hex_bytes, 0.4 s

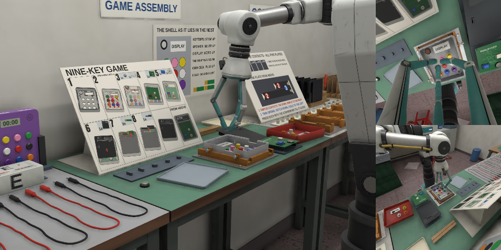R 124 282 1224, -10 100 2, 99 10 -5, 10, tips 0 -12 199, 10 6 199, -9 5 199. Camera 1151, 0 22 98, 100 -1 0

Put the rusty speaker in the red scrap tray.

8056908F685680E562F318007DA81683D81E8267C281F81A
